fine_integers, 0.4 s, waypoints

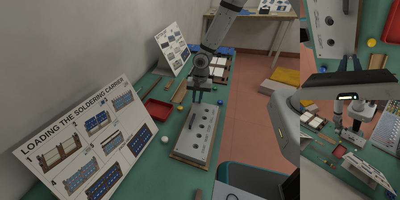R 473 -70 851, 0 0 -100, 100 3 0, 18. Base. Camera 451 613 1370, 30 -73 -61, -94 -33 -6
47306,-6962,85071,-21818,-22577,-30,1771,0,0,0

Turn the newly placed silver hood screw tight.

47321,-7014,85045,-9960,-29829,66,1771,-1,1,0
